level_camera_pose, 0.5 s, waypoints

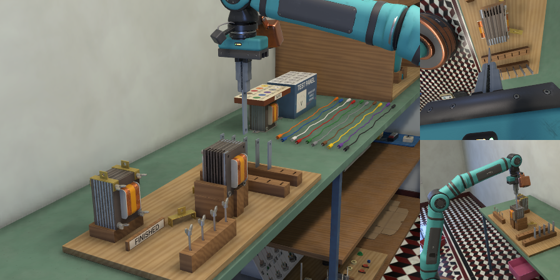R 73 323 1389, 1 100 2, -86 0 51, 3. Base. Camera 653, -1 31 95, 100 3 0
R518581597501600502414500551003 B500500500

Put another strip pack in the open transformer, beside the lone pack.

R503584576502600503414500551000
